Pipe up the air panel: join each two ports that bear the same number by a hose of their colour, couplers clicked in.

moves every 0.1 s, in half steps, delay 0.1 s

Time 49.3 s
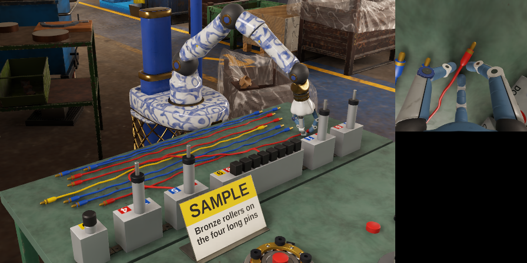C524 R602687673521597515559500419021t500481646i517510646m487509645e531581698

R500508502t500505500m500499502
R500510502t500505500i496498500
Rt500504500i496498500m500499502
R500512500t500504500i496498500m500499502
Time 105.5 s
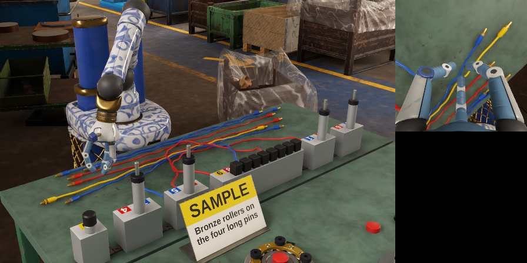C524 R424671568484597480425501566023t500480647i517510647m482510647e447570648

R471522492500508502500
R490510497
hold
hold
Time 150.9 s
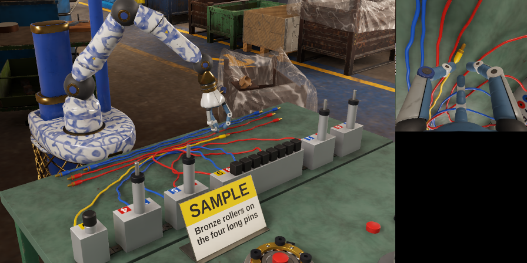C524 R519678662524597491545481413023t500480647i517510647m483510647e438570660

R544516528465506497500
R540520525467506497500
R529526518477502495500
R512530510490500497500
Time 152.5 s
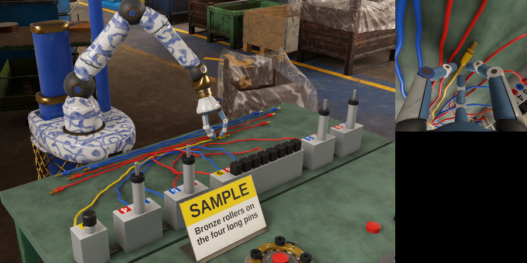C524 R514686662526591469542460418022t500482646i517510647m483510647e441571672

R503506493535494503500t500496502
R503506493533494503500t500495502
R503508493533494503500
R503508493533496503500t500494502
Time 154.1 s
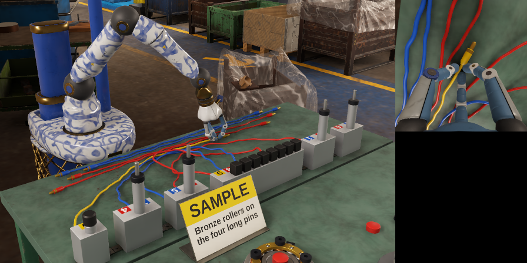C524 R514687661523596513548500412008t500487647i510506647m491506646e439574643

Rt500507499i495496499m503497500
Rt500503499i494496499m499499500
Ri493495499
hold
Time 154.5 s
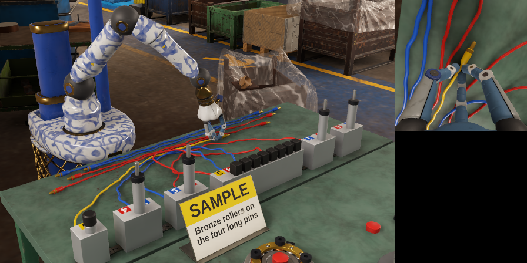C524 R514687661523596513548500412005t500488648i507505648m491506647e439574643

R504508499t500521488i478486482m520487486
R502490498t500536474i463477457m536478464
R501466496t500544460i456474433m542475444
R500444488t500542463i457474439m539476450
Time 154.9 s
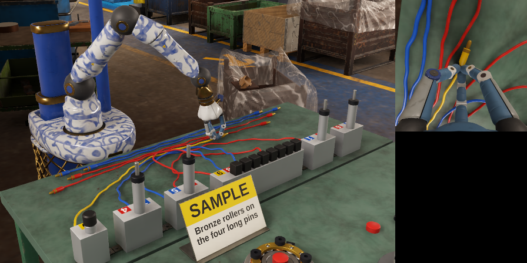C524 R515685660523597513548500412000t500490647i505504648m495504644e438574643

R499438482t500538469i460476449m536478459
R500460486t500533475i464478459m532480468
R501486496t500528481i468481468m527483476
Rt500524485i473484475m522486482
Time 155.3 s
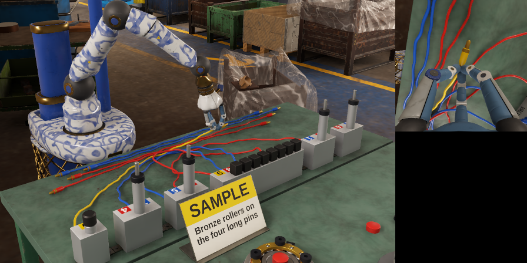C524 R514675658523596513548500412000t500490647i505504648m495504644e433569644

hold
hold
hold
hold
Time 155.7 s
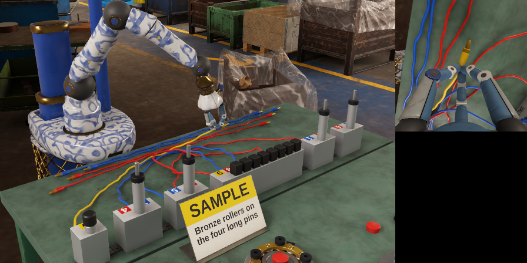C524 R515675658523596513548500412000t500490647i505504648m495504644e433569644

hold
hold
R489488481500512502500
R478476461502526502500
R473470451502532502500
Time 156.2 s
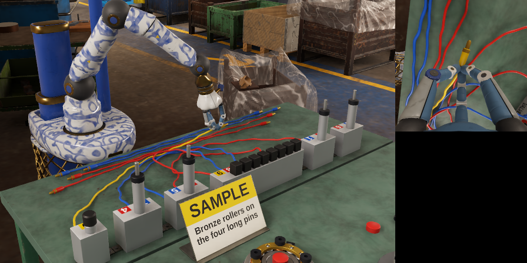C524 R513674655523597511542501409000t500490647i505504648m495504644e432569644

R475472449502532502500
R472474447502532502500
R472476445502532502500
R472480445503532504500
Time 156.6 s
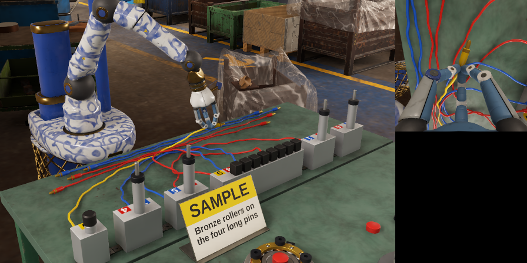C524 R507668643525597507519503402000t500490647i505504648m495504644e424564645

R472484443503534504500
R472488443502534502500
R472488443502532502500
R469492442502532502500
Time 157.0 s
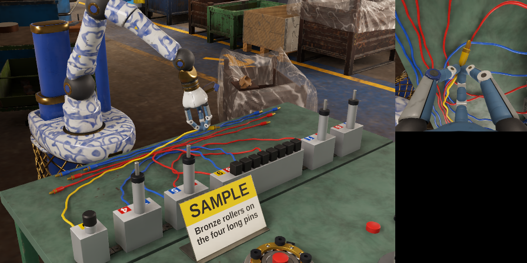C524 R502665632525597504496505400000t500490647i505504648m495504644e419561646

R469494442502532502500
R471496441502532502500
R471498441502532500500
R471500441502534500500
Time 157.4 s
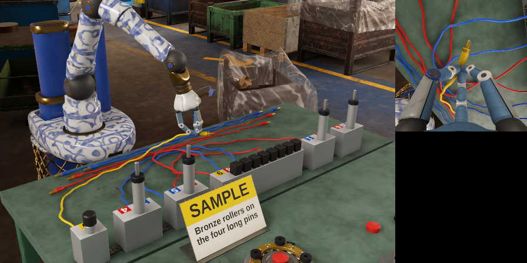C524 R495663618524597499469507405000t500490647i505504648m495504644e415560645

R473500441502534500500
R477502441502532500500t500526483i471482472m524484479
R479504438502532500500t500524485i473483475m522486482
R483506438502532500500
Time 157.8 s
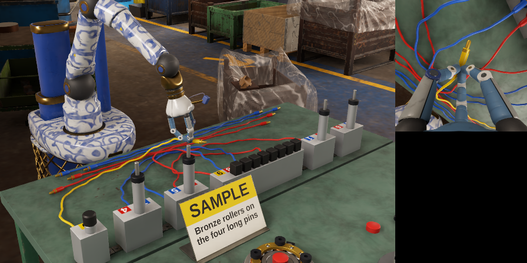C524 R489664604524597495446509417000t500490647i505504648m495504644e414560643

R489506437502534500500
R499508437502534500500
R509512438502532500500t500526483i471482472m524484479
R520516443502532500500e526526468
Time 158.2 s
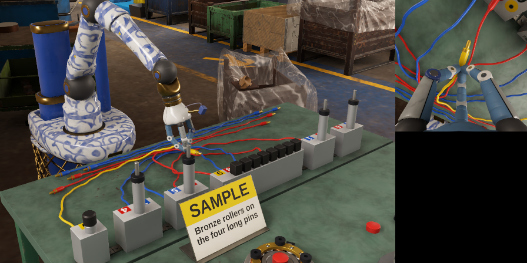C524 R487665590522597492426511433000t500490647i505504648m495504644e417563639

R527520446500532498500t500524485i473483475m522486482
R531528447500530498500t500528481i468481469m527483476
R533534451500524498500t500532477i465479462m531481470
R530538457500514498500t500536472i461477454m534479463
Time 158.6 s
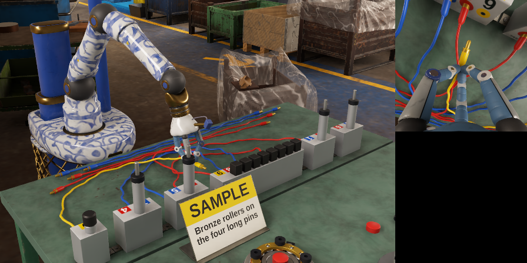C524 R493671578520597488413512453000t500490647i505504648m495504644e424570631

R524534468t500539468i459475447m537477457
R512520484t500541463i457474439m539476449
R503506495i457474440m539476450
Rt500537470i460476450m536478459
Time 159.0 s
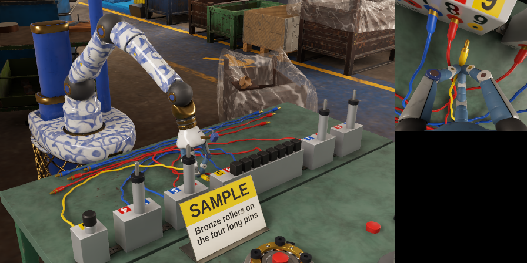C524 R498677572520597487411513456000t500490647i505503647m495504644e430577626

Rt500533476i464478460m532480468
Rt500528481i468481469m527483476
Rt500524485i473484476m522486482
hold
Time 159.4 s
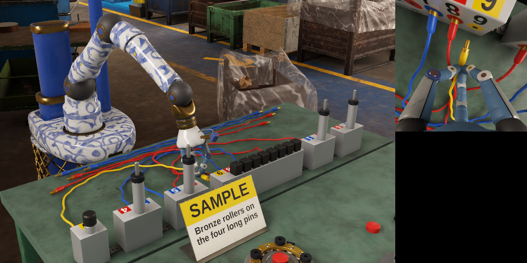C524 R498677572520597487411513456000t500490647i505503648m495504644e430577626

R500498500
hold
hold
hold
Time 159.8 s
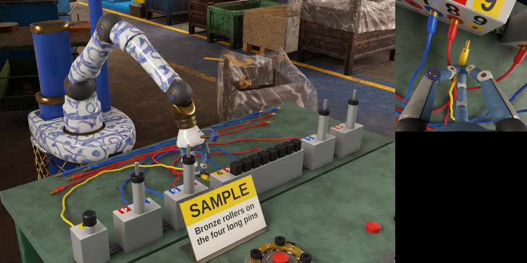C524 R498677572521597487411513456000t500490647i505504648m495505644e430577626

R505500493502504500500
R510500484502508498500
R512502482
R510500484500502500500
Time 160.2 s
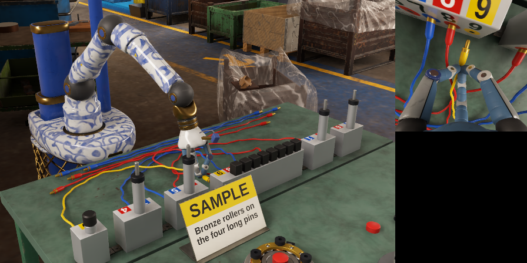C524 R499677570521597487410514459000t500490647i505504648m495505644e431578625

R510500488
R509500491
R508500489
R507500489
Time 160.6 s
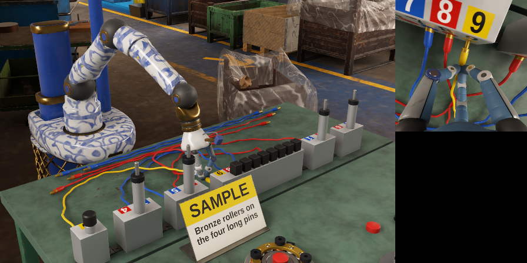C524 R501677567520597487410514459000t500490647i505504648m495505644e433581624

R507500489
R507500489t500528481i468481469m527483476
R507500491t500532477i465479462m531480470
Rt500535473i461477455m534478464
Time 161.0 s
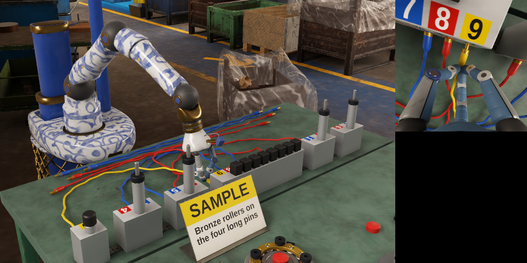C524 R502677566520597487410514459000t500490647i505504648m495505644e434582622

Rt500539468i459475447m537477456
Rt500541463i457474439m539476449
R501498496t500542461i456474436m540475446
R507498491
R510498484
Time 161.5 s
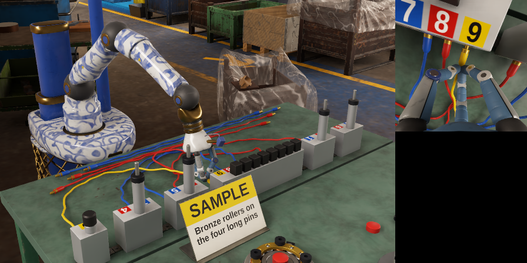C524 R503677565520597487410514459000t500490647i505503647m495505644e434583622

R513500480
R515502478
R515500478
R515498478
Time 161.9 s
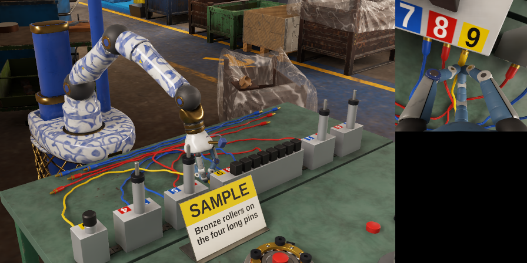C524 R503677564520597488410513459000t500491647i504503647m495505644e435585621

R512498484
R510498484
R505500493
R500500500
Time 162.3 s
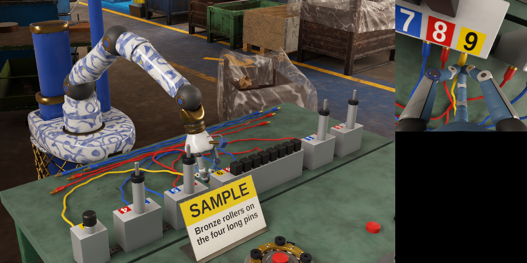C524 R504677563520597488410513459000t500491647i504503647m495505644e436586620

R499500504
R497498507
hold
Rt500541464i457475441m539476450
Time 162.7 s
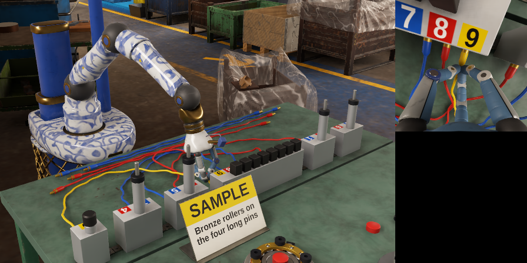C524 R503677564521597487410514459000t500490647i504503647m495505644e435583622

hold
Rt500542461i457474436m540475446
Rt500542462i457475438m540475447
Rt500533474i464479458m533479465
Rt500510492i488493487m510492491
R498498502t500492499i510505498m491504501
Rt500490500i513507500m487506503
Rt500489501i514508501m484507504
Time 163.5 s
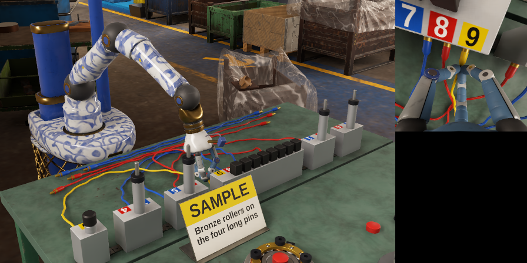C524 R503677564521597487410514460001t500489645i506504645m495505643e435583622

Rt500494501i507505502m486506504
Rt500499500i502501500m490504502
Rt500501500i499500500
Rm497500501
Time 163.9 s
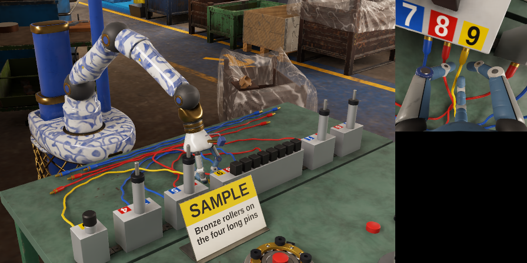C524 R503677565521597487410514459028t500479646i518510646m479512647e434583622

R500494500m504498499
R497472505m506497499
R492448511500502500500
R479430525500506500500
